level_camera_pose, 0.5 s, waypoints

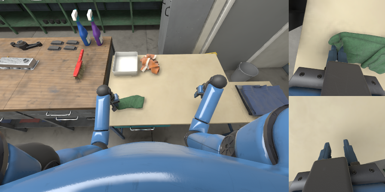R 378 693 383, 2 98 18, 99 0 -11, 35. L -210 779 353, 9 99 7, 96 -11 27, 6. Base. Camera 1596, 0 88 48, 100 0 0
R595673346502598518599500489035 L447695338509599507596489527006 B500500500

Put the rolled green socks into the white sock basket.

R593671346503596526598492516062 L453683340515598515595482524005
